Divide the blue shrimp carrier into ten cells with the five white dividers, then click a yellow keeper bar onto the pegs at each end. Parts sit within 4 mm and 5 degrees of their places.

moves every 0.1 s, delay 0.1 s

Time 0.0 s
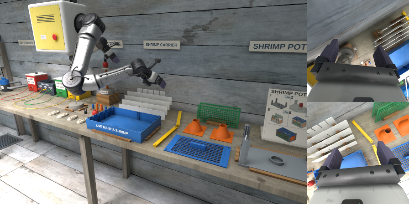C518 R508559520555561557572501431094e404548479 L426540643556579524540500408094e332529668

hold
R500498500 L500498500
R500492500e500492500 L500492500e500492500
R500485500e500484500 L500485500e500484500
R500479500e500479500 L500479500e500479500
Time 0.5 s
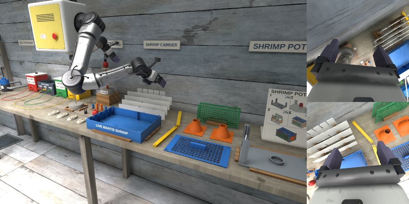C518 R508556520555561557572501431094e404547479 L426537643556579524540500408094e332528668

R500475500e501478499 L500475500e501477501
R500474500e501478499 L500474500e502477501
R500479500e500479499 L500479500e500479500
R500480500e500479500 L500480500e500480500
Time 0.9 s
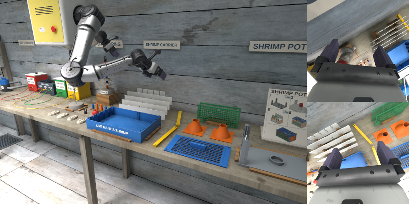C518 R508546520555561557572501431094e405538479 L426526643556580524540500408094e332518669

R500480500e500480500 L500480500e500480500
R500480500e500480500 L500480500e500480500
R500481500e500480500 L500481500e500480500
R500480500e500480500 L500480500e500480500
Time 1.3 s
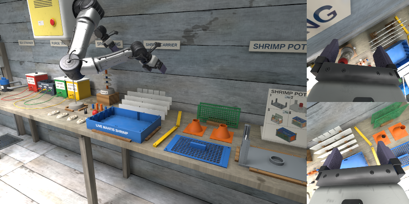C518 R508537519555561557572501431094e405528479 L426518643556580524540500408094e332509669

R500482500e500481501 L500482500e500481499
R500486500e499482502 L500486500e498483498
R500494500e499489502 L500494500e498490498
R500499500 L500499500
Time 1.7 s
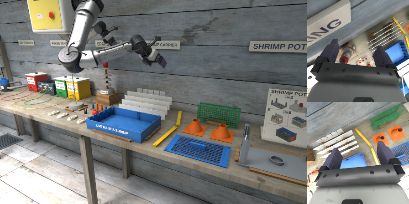C518 R508530520555561557572501431094e404520479 L426510643556579524540500408094e332501668

hold
hold
hold
hold
B500498501
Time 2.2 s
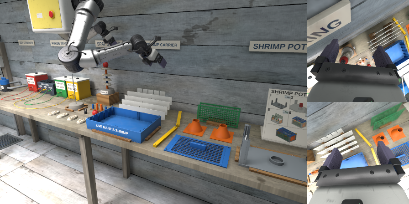C518 R508530520555561557572501431094e404519479 L426511643556580524540500408094e332500668

B500493502
B500486503
B500479504
B500473505
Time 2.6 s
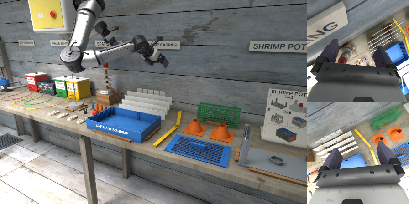C518 R512530519554561558572501431094e407519478 L429511641555580525541500409094e334500667

B500468507
B500463508
B499457509
B499452510
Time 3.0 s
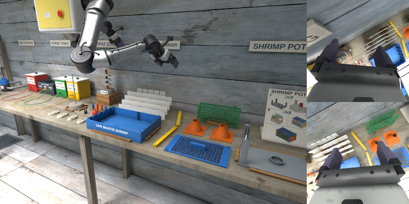C518 R526530515553561559574501433094e421519473 L440511636555580526543500410094e344500660

B499448512
B498444513
B497440513
B496437513
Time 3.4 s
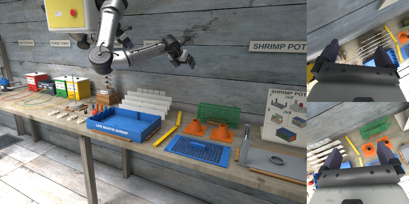C518 R545530511551561560576501435094e444519464 L456511629554580528546500411094e360500648

B496434514
B495432515
B494430515
B493429516
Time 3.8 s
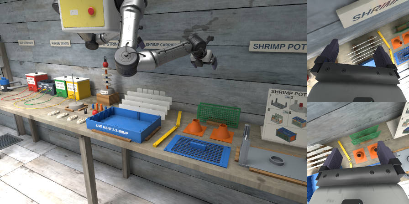C518 R576530503548561563579501439094e473519453 L480511616553579530550500413094e381500633

B492428516
B491428515
B490430515
B490431515
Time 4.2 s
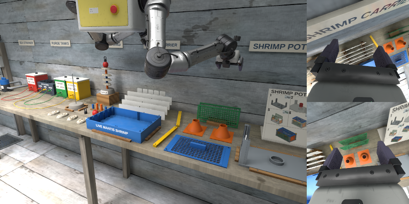C518 R605530495545561565582501443094e505519441 L505511604551579533554500416094e405500617

B489433515
B489435515
B489438514
B488440513
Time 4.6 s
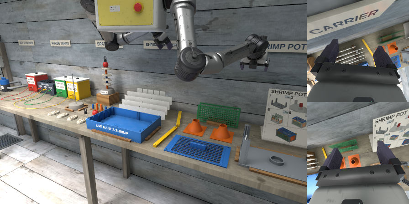C518 R632530489542561567585501447094e535519430 L527511593549580535558500418094e427500601

B488444512
B489449511
B490453510
B490458510
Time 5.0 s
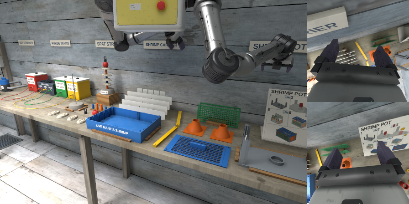C518 R654530483539561569586501450094e560519420 L545511583548580537561500421094e446500587

B491463509
B492468507
B493474506
B495480504
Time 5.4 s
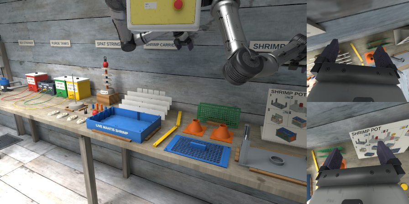C518 R669530479538561570588501452094e578519414 L557511577547579538563500422094e459500578

B496486503
B497492502
hold
hold
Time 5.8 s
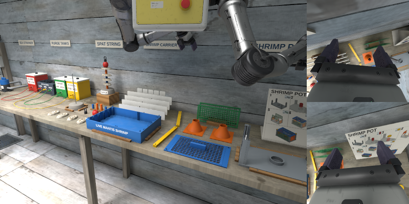C518 R674530478537561570588501453094e584519411 L561511574547580538563500423094e464500574

hold
hold
hold
hold
L495505502500496500460
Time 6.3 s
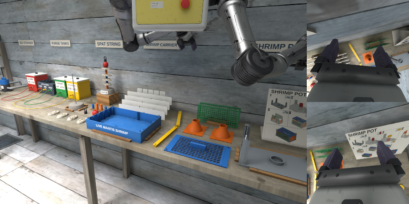C518 R673530478537561570588501453094e584519411 L561511575547580538563500423094e464500574

L490512506500491500460
L481522510499483501460
L473530514498476501500
L468536516498472501460
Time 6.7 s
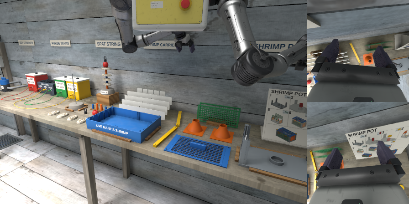C518 R673530478537561570588501453094e584519411 L556516577540580544574500433088e461503572

L466539517499470502460
L466538516499469501460
L465538516498469501463e488520479
L465539516498469501500e490519478
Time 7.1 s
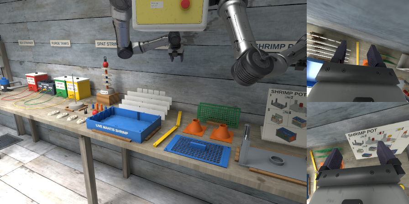C518 R673530478537561570588501453094e584519411 L542532584517582555596500472052e454512564

L465539516498469500500e491517480
L466538515498470500500
L466538515498470500500
L466539514498469500500
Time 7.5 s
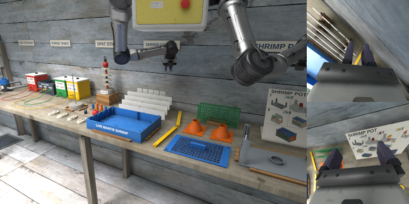C518 R673530478537561570588501453094e584519411 L526550591490584554598500518024e450519555

L466539513498469499500
L466538513499470499500
L467538513499470499500
L470535513499472499500
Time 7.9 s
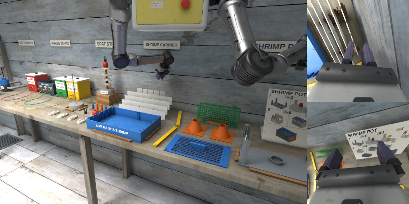C518 R673530478537561570588501453094e584519411 L511567598468585541579500562024e450524548

L473532511499475499500
L479524508499481499500
L487515504500488499500
L495507502500494499500
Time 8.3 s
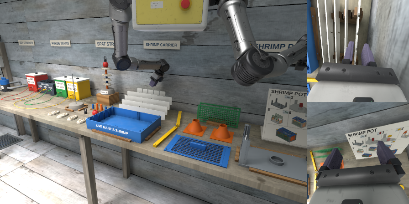C518 R673530478537561570588501453094e584519411 L499580602457586526553500585024e452527545

hold
hold
hold
L498505501
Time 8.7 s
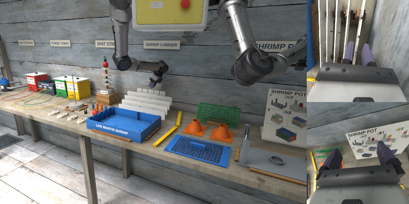C518 R673530478537561570588501453094e584519411 L497583603456587522546500589024e453527545

L497511502
L496518503
L495521503500501500489
L496519502
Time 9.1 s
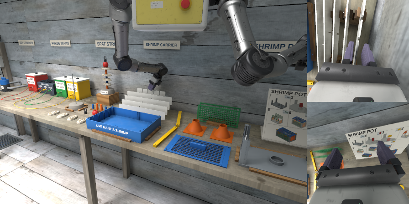C518 R673530478537561570588501453094e584519411 L496589604456587522546500589024e454527545

L497514501500500500476
L499507501
hold
hold
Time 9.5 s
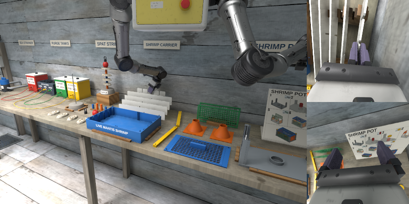C518 R673530478537561570588501453094e584519411 L495594604456587523546500589004e455528544

L500498500
L500492500
L499484500
L499472498500501500500
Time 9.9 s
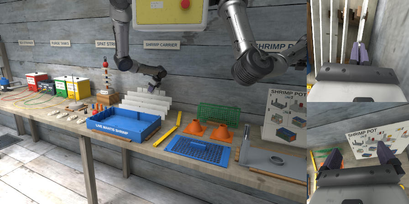C518 R673530478537561570588501453094e584519411 L495591604456587523546500589003e455527544

L497465493500504500500
L492472482500510500500
L487485470500517501500
L482499459500522501500
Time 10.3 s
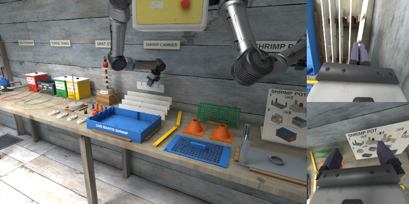C518 R674530478537561570588501453094e584519411 L493580601458587526553500585003e445526543

L481508454500525500500
L480512451500527500500
L480512450500528500500
L480512451499527500500
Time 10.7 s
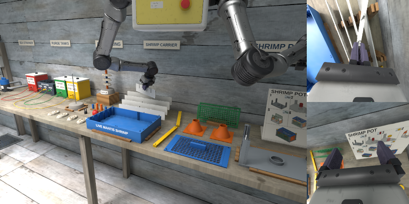C518 R673530478537561570588501453094e584519411 L484582578472586542583500555003e425524533

L480512451499527500500
L481511451500527500500
L481511450500527500500
L481512450499527500500
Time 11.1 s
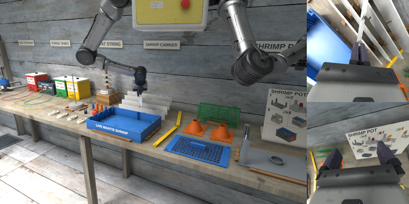C518 R673530478537561570588501453094e584519411 L477586559489587549598500522003e407516523

L480512450499527500500
L480511450500527500500
L481511451500526499500
L484514457500523500500
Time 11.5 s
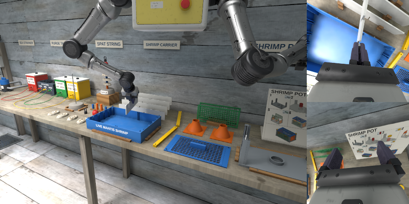C518 R673530478537561570588501453094e584519411 L468591537509587549598500480003e395507516

L488517467500518500500
L494517481499510500500
L497516493499504500500
L500510499500501500500
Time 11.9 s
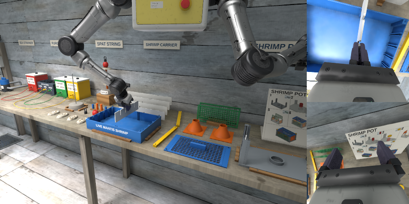C518 R673530478537561570588501453094e584519411 L463599522523587544589500454003e392504512

hold
hold
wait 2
L500503500
L500506500
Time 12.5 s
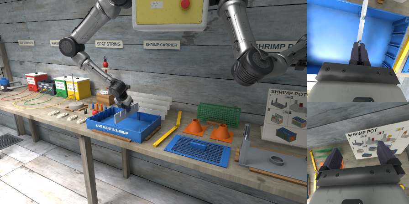C518 R673530478537561570588501453094e584519411 L463601522523587544589500454003e393506512

L500510500
L500513500
L501518500
L500522501
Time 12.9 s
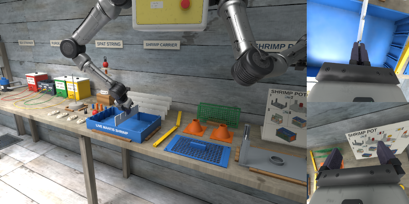C518 R673530478537561570588501453094e584519411 L463604522523587544589500454003e394508511

L500524500
L499523500
L499518500
L500512501
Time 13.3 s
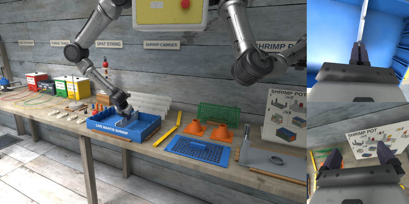C518 R674530478537561570588501453094e584519411 L463615522523587544589500454003e399513509

hold
L499501500
hold
hold
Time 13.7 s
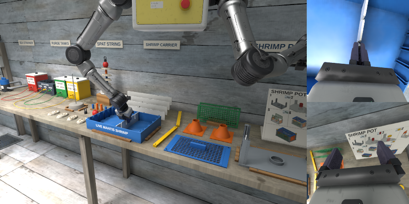C518 R674530478537561570588501453094e584519411 L463618522523587544589500454003e401515509

hold
hold
L500500500500500500512
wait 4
L500500500
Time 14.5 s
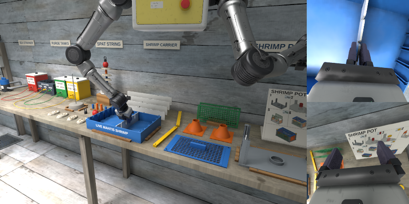C518 R673530478537561570588501453094e584519411 L463619522523587544589500454015e401515509

L500496500
L500488500
L501477503500498500509
L502465509500495500500
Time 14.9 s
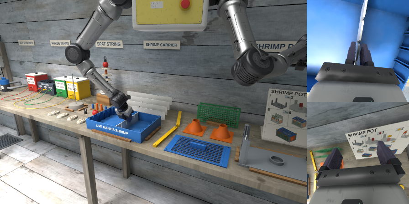C518 R673530478537561570588501453094e584519411 L463616522523587544589500454015e400514509

L508464521500488500500
L514474536500479500500
L519483547500472500500
L520487551500469500500e522518515
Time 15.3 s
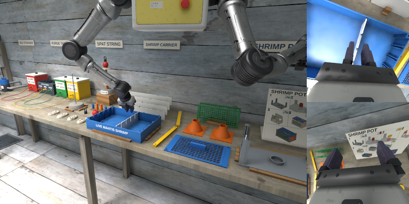C518 R673530478537561570588501453094e584519411 L466602531514587547596500472024e397510512

L520489552501468500500
L521489554501468500500
L521489552500468500500
L520489551500468500500
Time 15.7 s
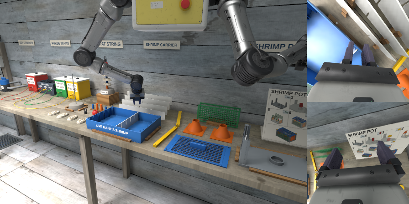C518 R673530478537561570588501453094e584519411 L475597554491587549598500520024e408519519

L520489551500468500500
L521489551500468500500
L521489549500469500500
L520490546500471501500
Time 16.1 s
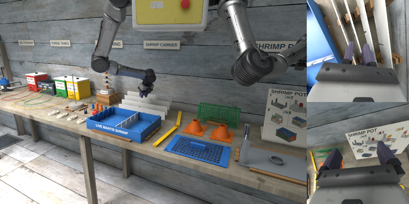C518 R673530478537561570588501453094e584519411 L484592577469587538577500564024e427528528

L516492537500476501500
L512494526500483500500
L506497514501490500500
L502499505
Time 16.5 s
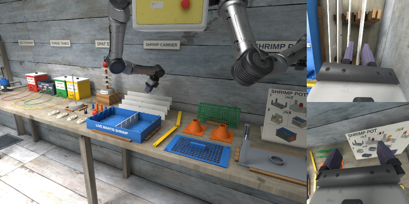C518 R674530478537561570588501453094e584519411 L491589593457587524549500587024e445530537

L500499501500500500500
hold
L500500500
L500504500
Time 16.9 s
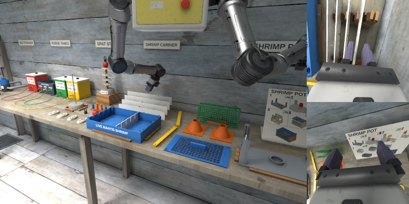C518 R673530478537561570588501453094e584519411 L491588595456587522546500589024e447530538

L498509501
L496515502
L495520502
L496521502500500500489
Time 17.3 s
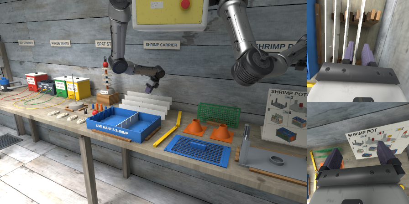C518 R673530478537561570588501453094e584519411 L491591595456587522546500589024e448530538

L496517502
L498510501500500500476
L499504500
L500501500
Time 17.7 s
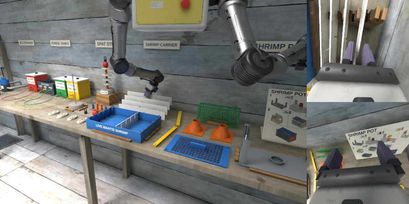C518 R673530478537561570588501453094e584519411 L489600596456587522546500589024e450531537

hold
hold
hold
L500495500
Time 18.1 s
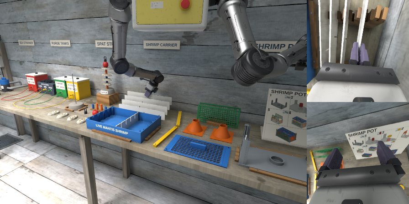C518 R673530478537561570588501453094e584519411 L489600596456587522546500589004e450531537

L500488500
L499478498
L497468495
L491471485
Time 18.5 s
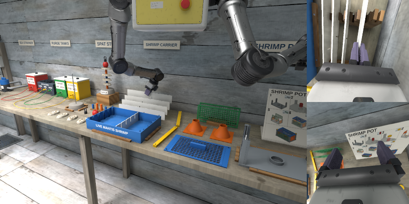C518 R673530478537561570588501453094e584519411 L489594595456587522546500589004e447530537

L484485471500500500500
L478498457
L475504450
L473505449
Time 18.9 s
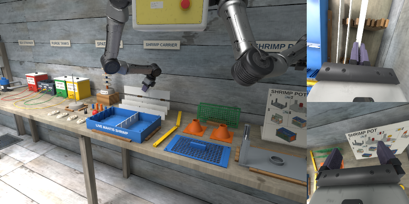C518 R673530478537561570588501453094e584519411 L483587584456587523546500589004e435530530

L472506449
L473506449
L473506449
L473506448
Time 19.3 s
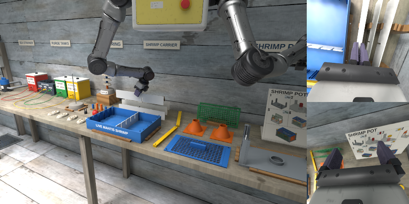C518 R673530478537561570588501453094e584519411 L472589564456587523546500589004e420528515

L473506449
L473506448
L473505449
L473505449
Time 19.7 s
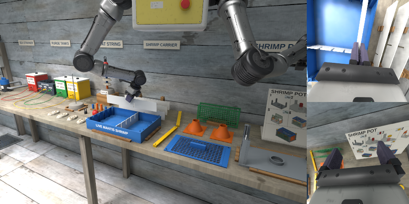C518 R673530478537561570588501453094e584519411 L459592538456587523546500589004e407522502

L473506449
L475508452
L479510460
L486513474
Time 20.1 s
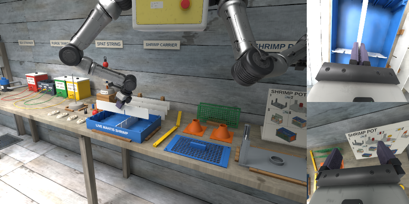C518 R673530478537561570588501453094e584519411 L447594516456587523546500589004e398514491

L493516488
L499513496
hold
L500501500
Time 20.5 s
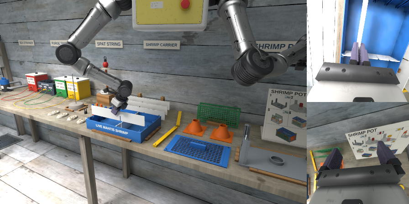C518 R673530478537561570588501453094e584519411 L443600508456587523546500589004e398513488

hold
hold
L500503501
L500507501
